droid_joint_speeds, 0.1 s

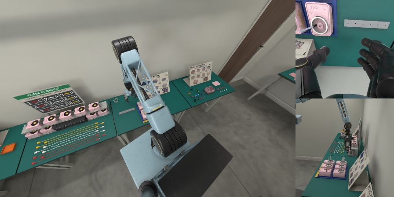R joints 4 57 -4 102 11 18 -94, 714 -90 978, 5 -1 -100, 22 97 0, 80, tips 0 -52 176, 30 50 178, 0 50 178, -30 50 178. Torso joints 792. Camera 1 162 1935, 50 -34 -80, -57 -82 0

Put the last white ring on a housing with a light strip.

[-0.38, 0.31, -0.17, -0.51, 0.21, 0.14, 0.14, 0.47, 0.000, 0.000, 0.000, 0.000, 0.000, 0.000, 0.000, 0.000, 0.000, 0.000, 0.000, 0.000, 0.019]
